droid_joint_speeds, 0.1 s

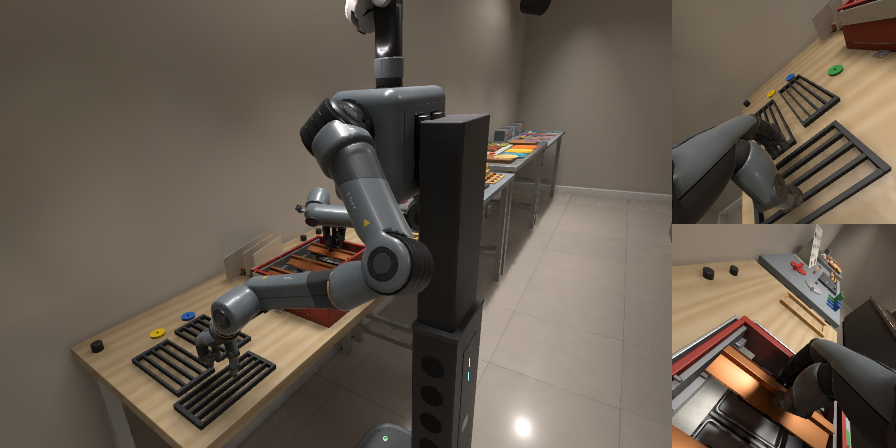R joints -8 1 -27 102 -31 -107 109, 403 -204 113, 0 11 -99, 0 -99 -11, 7, tips 16 36 124, 25 59 125, 6 59 124, -14 43 56. L joints -48 26 3 120 30 -36 -6, 280 402 68, 0 0 -100, -100 2 0, 56, tips 16 -11 124, 27 -83 125, 6 -83 125, -13 -40 67. Torso joints 875. Base. Camera -381 810 656, 57 -75 -33, -81 -58 -6

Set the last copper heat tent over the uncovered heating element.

[0.12, 0.01, -0.24, -0.34, -0.38, -0.12, 0.23, 1.00, 0.000, 0.000, 0.000, 0.000, 0.000, 0.000, 0.000, 0.000, 0.000, 0.000, 0.000, 0.000, 0.00, 0.01, 0.00, -0.01, 0.02, 0.01, -0.01, 0.42, 0.000, 0.000, 0.000, 0.000, 0.000, 0.000, 0.000, 0.000, 0.000, 0.000, 0.000, 0.000, 0.000, 0.000, 0.000, 0.00]
